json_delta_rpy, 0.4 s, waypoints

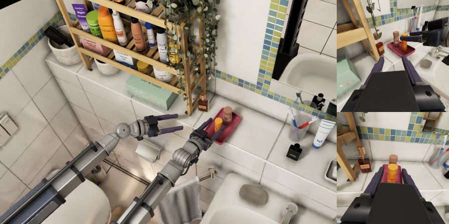R 860 -253 98, 95 -10 -30, -10 -99 0, 52. L 796 -106 95, 73 -61 -31, -64 -77 0, 52. Camera 153 -597 1393, 43 35 -83, 52 -85 -9

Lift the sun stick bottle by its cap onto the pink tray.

{"right": {"position": {"x": -79.5, "y": 8.8, "z": 2.8}, "rotation": {"roll": 0.0, "pitch": -0.5, "yaw": 0.0}}, "left": {"position": {"x": 0.0, "y": 0.0, "z": 0.4}, "rotation": {"roll": 0.3, "pitch": 0.5, "yaw": 0.0}}}
